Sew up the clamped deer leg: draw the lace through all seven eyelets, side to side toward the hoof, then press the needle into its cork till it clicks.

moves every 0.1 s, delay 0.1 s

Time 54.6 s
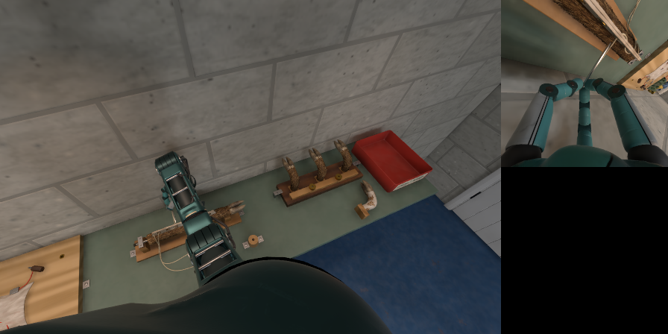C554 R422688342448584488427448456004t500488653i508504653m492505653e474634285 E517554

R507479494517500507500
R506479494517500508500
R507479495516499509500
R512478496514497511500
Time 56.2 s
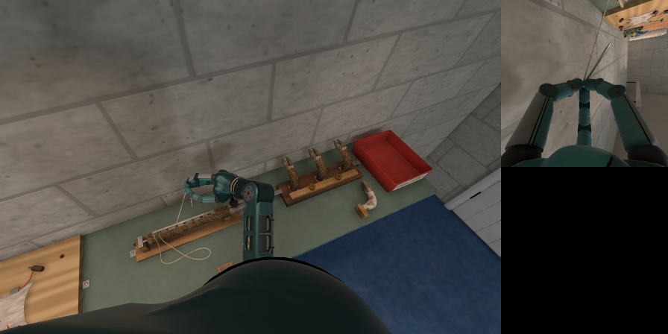C554 R450654339402518509482441421004t500488653i508504653m492505653e501649257 E517554

R519486498508506516500
R519486498508508515500
R519486498508509514500
R518486499508510514500
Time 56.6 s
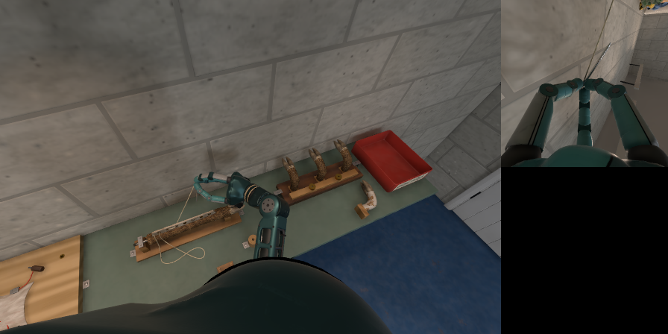C554 R458647339402494518488447416004t500488653i508504653m492505653e502650250 E517554

R518486499508511513500
R519484500507512513500
R521481501507511513500
R524475503508510512500
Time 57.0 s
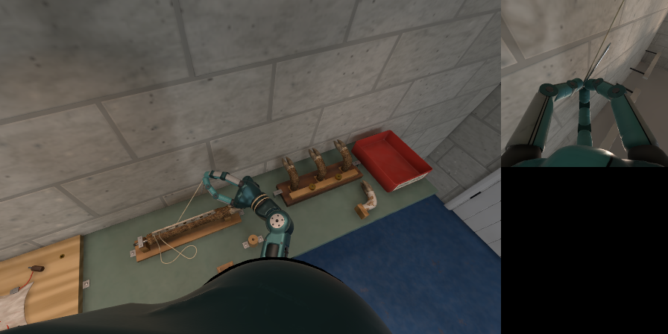C554 R466640340409473532484454413004t500488653i508504653m492505653e501651242 E517554

R527469506508508511500
R529462509506504509500
R531458513505500507500
R531456514505497505500
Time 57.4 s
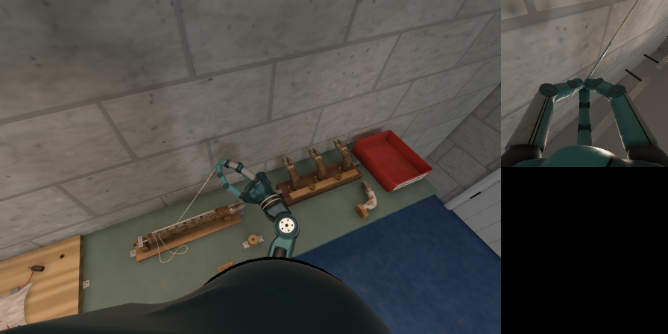C554 R478627342419456538481460411004t500488653i508504653m492505653e501651242 E517554

R531456514505496504500
R531456514504496503500
R531456514503496502500
R531455514503496502500
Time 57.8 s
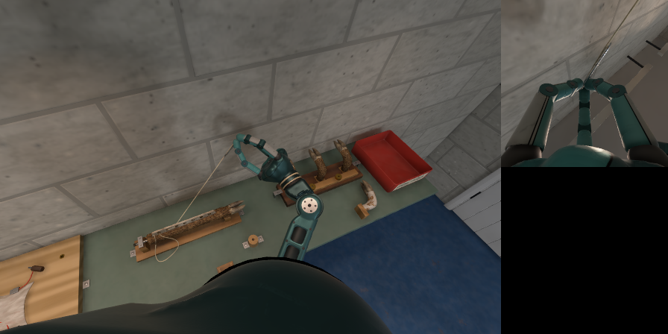C554 R491608348420449530487465407004t500488653i508504653m492505653e508649256 E517554

R531455514503497501500
R531456514502497500500
R531456514502496500500
R531456514502496499500
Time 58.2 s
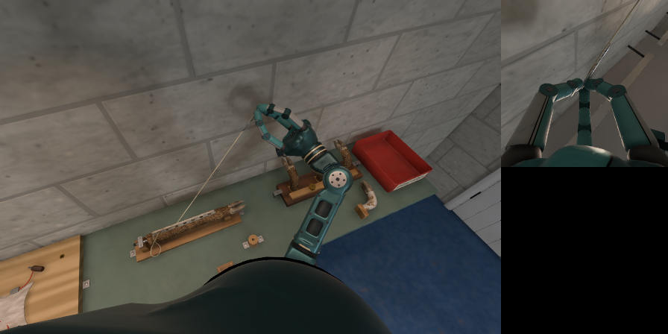C554 R504589354419447524493468405004t500488653i508504653m492505653e519643272 E517554

R531455514501497498500
R530456513500498498500
R528460511500498498500
R521470509500498498500
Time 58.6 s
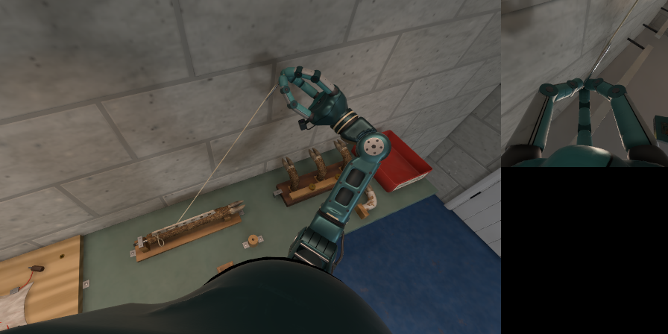C554 R517570360417448519497470405004t500488653i508504653m492505653e532631287 E517554

R514480506
R506490503
hold
hold
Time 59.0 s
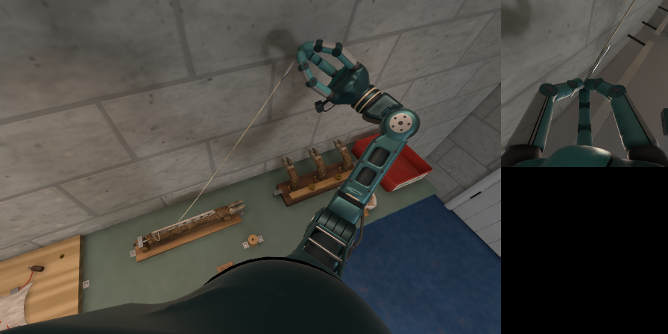C554 R523561363415450517498470405004t500488653i508504653m492505653e539622293 E517554

hold
R500500500
hold
hold
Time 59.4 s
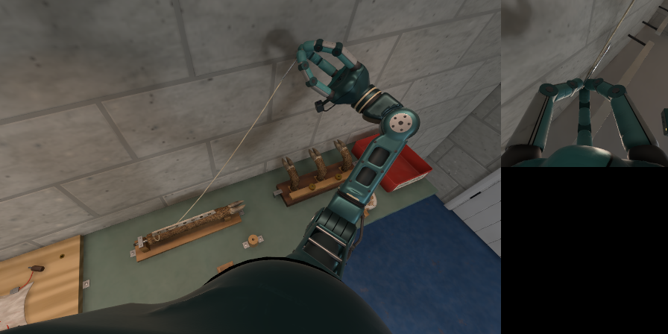C554 R523561363415450518498470405004t500488653i508504653m492505653e539622293 E517554

hold
hold
hold
hold
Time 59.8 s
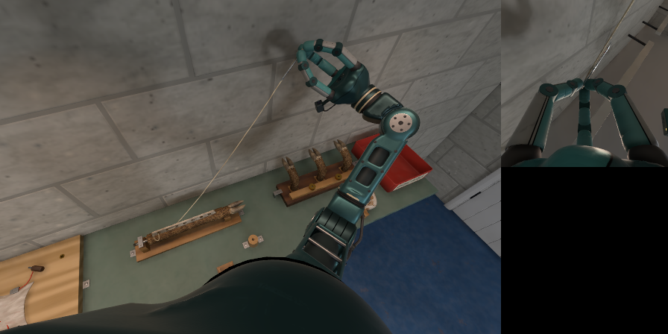C554 R523561363415449518498470405004t500488653i508504653m492505653e539622293 E517554

hold
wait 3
R503496501
R506492502
R507490503
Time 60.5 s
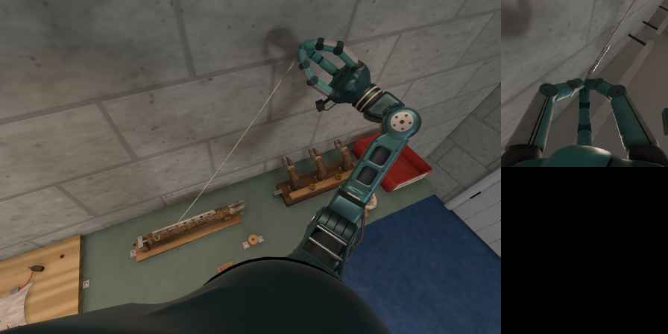C554 R524560363415449518498470405004t500488653i508504653m492505653e540622293 E517554

R507490503
R507490503
R506490503
R506490503
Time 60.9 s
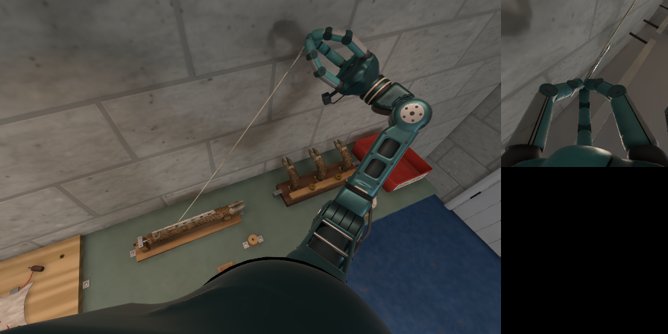C554 R527555365415450517498470405004t500488653i508504653m492505653e542618295 E517554

R505491502
R504495501
hold
R500500500
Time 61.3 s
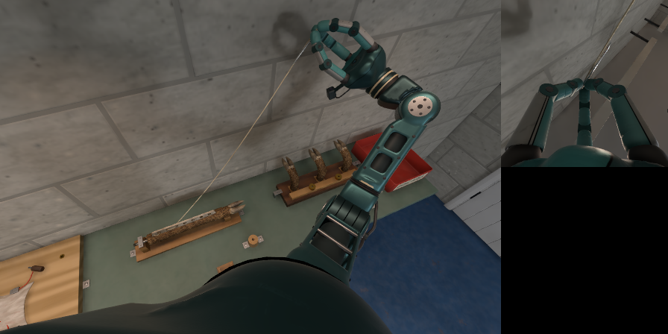C554 R529553365415450517498470405004t500488653i508504653m492505653e544615296 E517554

hold
hold
hold
hold
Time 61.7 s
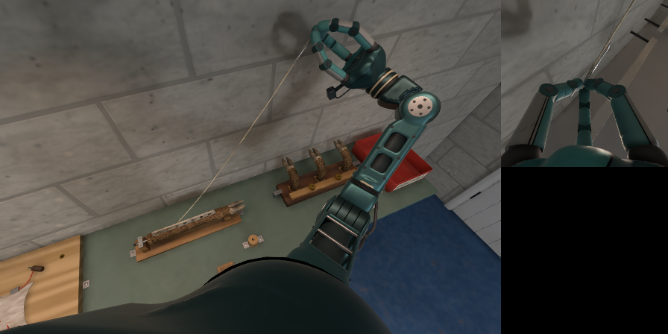C554 R529553365415450518498470405004t500488653i508504653m492505653e544615296 E517554

hold
hold
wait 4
R495507499497499498500
R488515498495499497500
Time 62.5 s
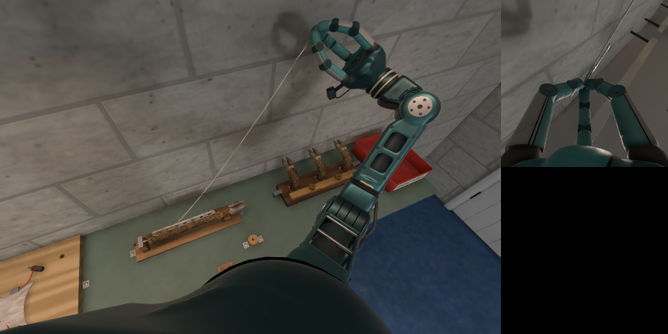C554 R528553365415450518498470405004t500488653i508504653m492505653e544615296 E517554

R479525496492499495500
R472532494490499494500
R469537493488498492500
R468540493488498491500
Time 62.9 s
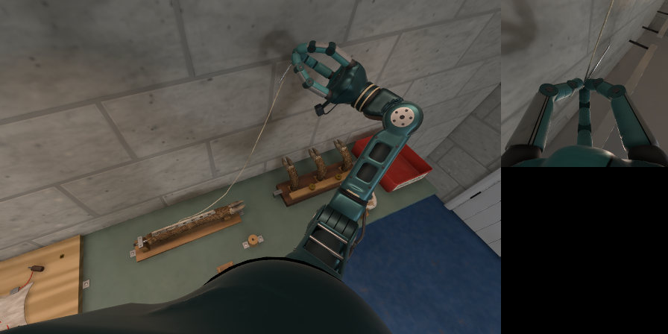C554 R519565363412459522497458409004t500488653i508504653m492505653e540621294 E517554

R467541494488498491500
R467541494488498491500
R467540494489498490500
R467540493489498489500
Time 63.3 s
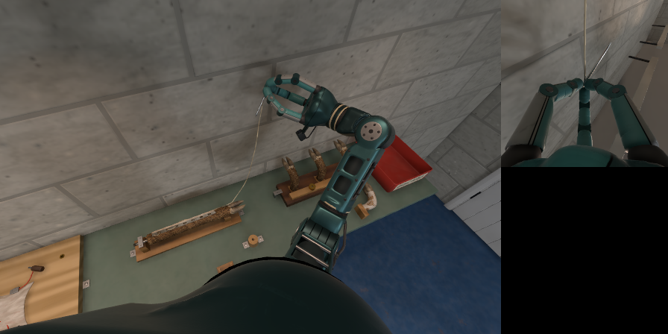C554 R505582361407475526493443418004t500488653i508504653m492505653e532629290 E517554

R467540493489498489500
R467540493489499489500
R467539494490499488500
R466539494491498488500
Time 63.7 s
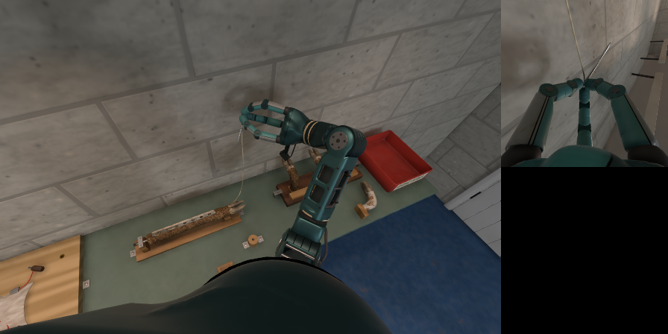C554 R491600357404495526484433427004t500488653i508504653m492505653e523635286 E517554

R466540494491498487500
R467541494492499487500
R467540494493499487500
R467539494493499487500
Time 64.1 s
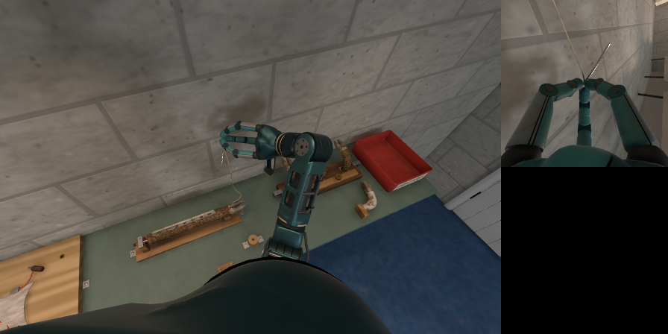C554 R477618354404516523473429435004t500488653i508504653m492505653e514639282 E517554

R466539494493499486500
R466540494494499486500
R466540494495499486500
R467540494495500485500
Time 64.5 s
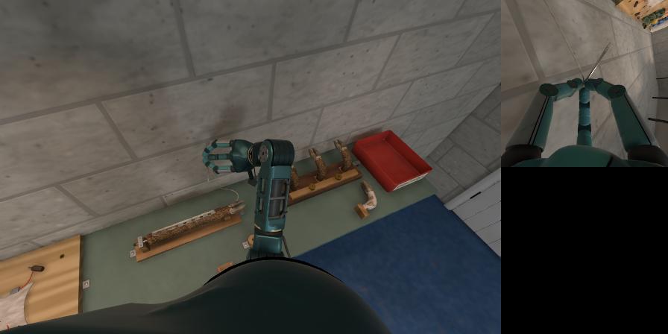C554 R463636352409536520460430441004t500488653i508504653m492505653e505642278 E517554

R466540494496500485500
R466540493497499486500
R466540493498499485500
R466540494499500485500
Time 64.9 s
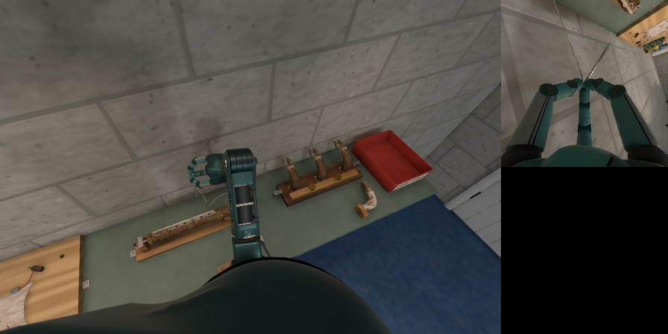C554 R448653349419556516446437444004t500488653i508504653m492505653e497644274 E517554

R466540494500500485500
R467540494499500486500
R473536496495499487500
R481532499490499488500
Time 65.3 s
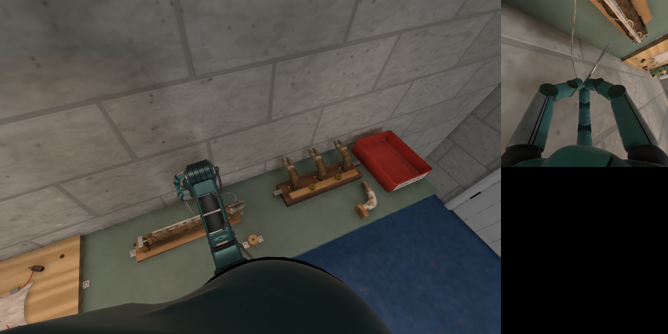C554 R435671346432572515434449444004t500488653i508504653m492505653e489644271 E517554

R488527502487500490500
R492524504485501492500
R494522504483500493500
R496520503484500494500
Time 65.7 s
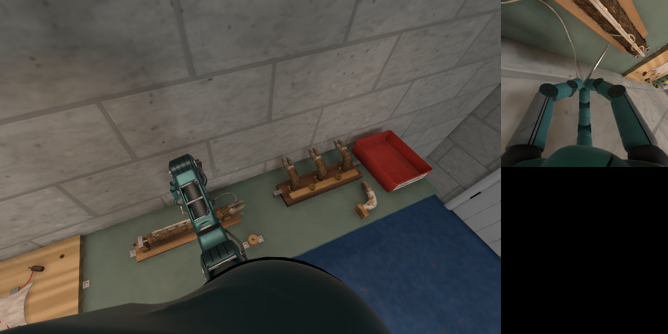C554 R430683346443582499427449454004t500488653i508504653m492505653e481639279 E517554

R498517501487500495500
R499515498491500496500
R500509498495500497500
hold
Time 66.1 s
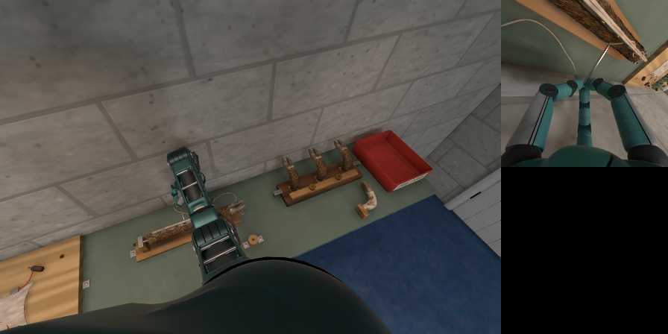C554 R429690345449585484424447463004t500488653i508504653m492505653e476632289 E517554

hold
hold
hold
R501500497499500500500
R502501494498500500500
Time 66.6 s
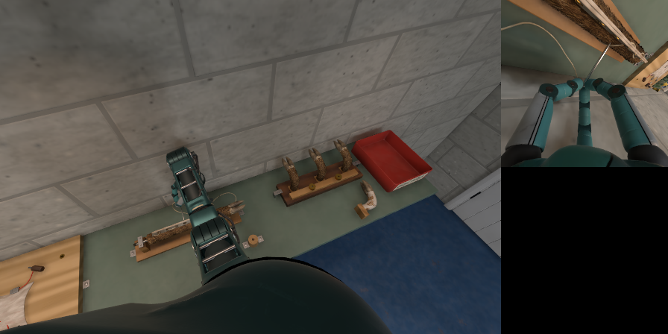C554 R429691346450585484423448463004t500488653i508504653m492505653e475631290 E517554

R503502493497500499500
R503502493496500499500
R504502491496500499500
R505502488497500499500
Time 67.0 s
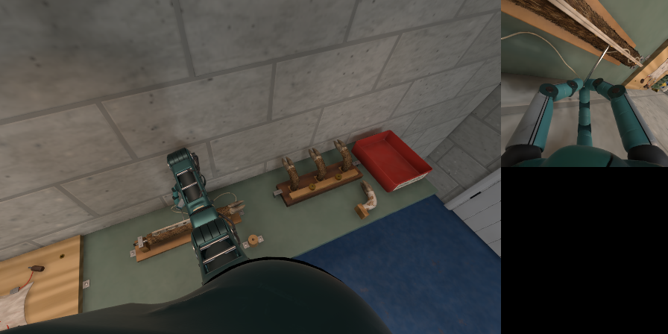C554 R430691343451585480423447465004t500488653i508504653m492505653e476631290 E517554

R507502484
R507502483499500499500
R507501484
R506501486499500500500
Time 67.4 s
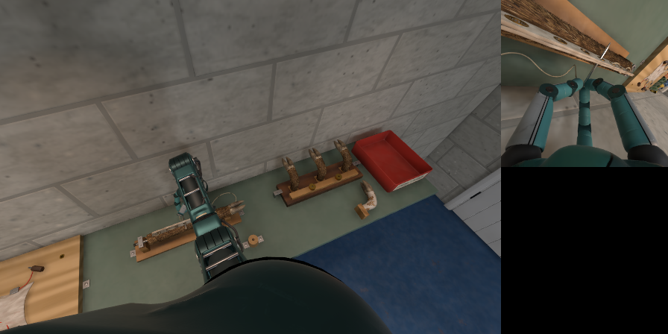C554 R433692337452585478422447467004t500488653i508504653m492505653e478635285 E517554

R503501491
R501501497
hold
hold
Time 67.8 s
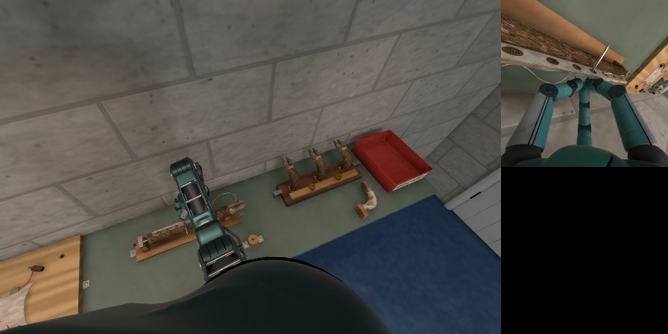C554 R434692333452585478422447467004t500488653i508504653m492505653e480638282 E517554

hold
hold
hold
hold
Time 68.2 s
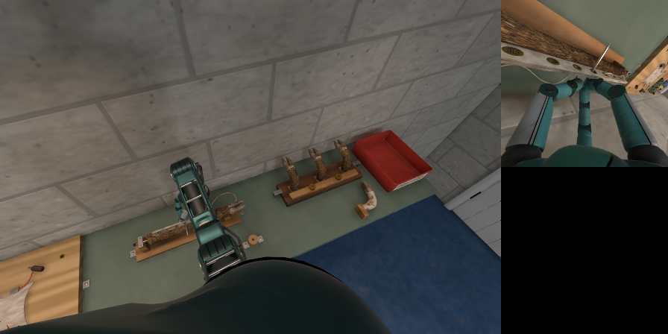C554 R435693333452585477422447467004t500488653i508504653m492505653e480637282 E517554

hold
hold
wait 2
Rt500497499i499500499
Rm503498499
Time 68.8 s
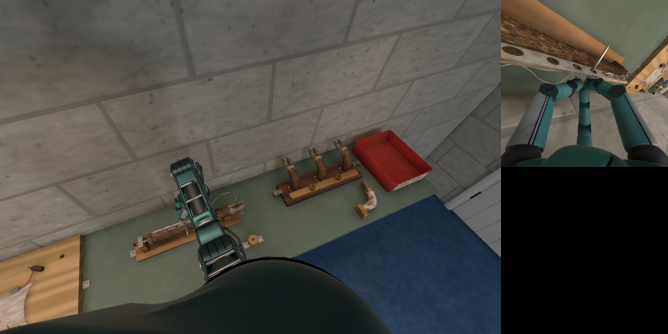C554 R435693333452585477422447467004t500487653i508504653m492505653e480637282 E517554

Rt500497500
Rt500497500m502499500
Rt500497500m501500500
Rt500497500
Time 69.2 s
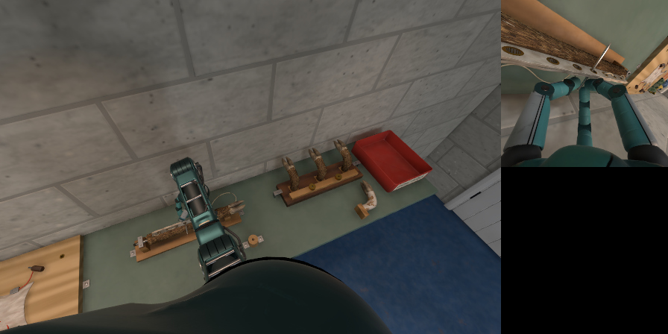C554 R435693333452585477422447467006t500483653i508504653m493504653e480637282 E517554

Rt500497500m500500499
Rt500497500
Rt500497500
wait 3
R503492501
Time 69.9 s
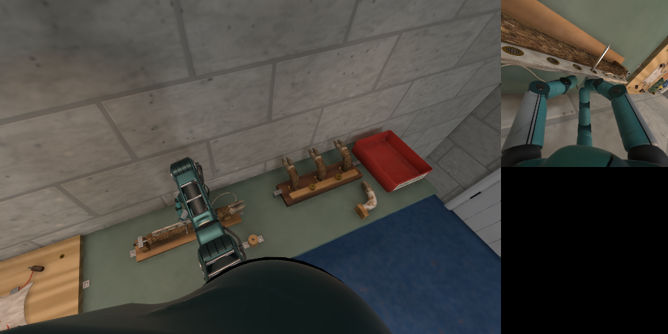C554 R435693333452585477422447467010t500478653i508504653m492504652e480637282 E517554

R506483500
R508477492502500502500
R510478480505500503500
R513489468506499505500
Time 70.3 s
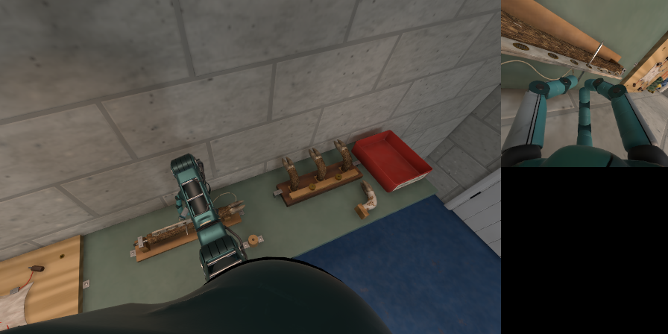C554 R437687332451584478422446467010t500478653i508504653m492504652e481639280 E517554

R514501463504499505500
R510512475498500502500
R503516491493500498500
R500512500
